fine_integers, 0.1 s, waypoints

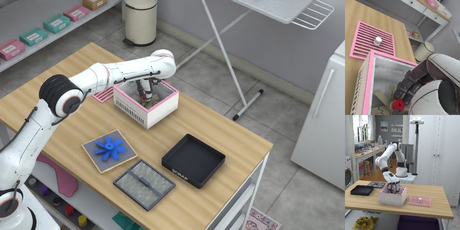R 760 139 69, 1 -2 -100, 40 92 -1, 18, tips 21 46 176, 34 85 178, 8 85 178, -15 61 79, -31 60 72. Base. Camera -117 -863 1318, 50 49 -71, 73 -68 6
75969,13920,6921,6359,30613,-204,1751,2087,4619,17632,3397,8482,17843,832,8519,17814,-1461,6089,7923,-3129,5961,7201,0,0,0

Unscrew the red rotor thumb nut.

75812,13835,6717,-1062,31407,-166,208,2204,5750,17340,3215,7622,17594,829,7871,17571,-1460,6104,7903,-3025,5887,7223,24,42,-1
